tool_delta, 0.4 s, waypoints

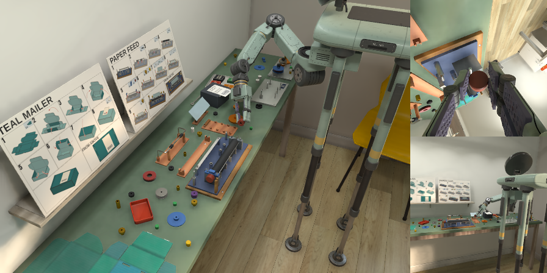R 167 931 1357, 2 63 -78, 80 -48 -37, 29. Base. Camera 1826, 0 61 80, 100 0 0

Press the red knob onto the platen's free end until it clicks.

R510481549500499500471 B499500500
